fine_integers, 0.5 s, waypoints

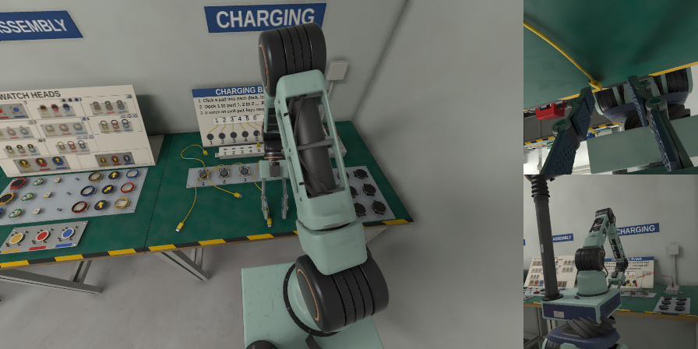R 289 48 37, -76 5 -65, -6 -100 0, 48. Base. Camera -6 127 650, 60 -7 -79, -11 -99 0
28879,4760,3699,-28258,810,13036,4837,0,0,0

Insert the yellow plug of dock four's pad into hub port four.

28939,6371,4353,-28275,798,13040,4837,-11,11,-1
